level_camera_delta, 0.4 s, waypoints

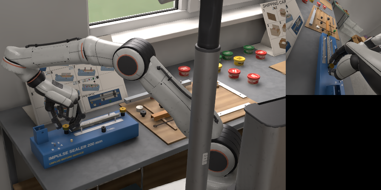R -269 785 1265, -1 100 -2, 99 1 11, 23, tips 21 44 176, 34 88 177, 9 88 177, -14 57 85, -32 58 77. Base. Camera 887, 0 47 88, 100 -1 0

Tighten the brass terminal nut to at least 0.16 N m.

R502499498501403500502t500500500i500501500m500501501r500500504l502497505 B500500500
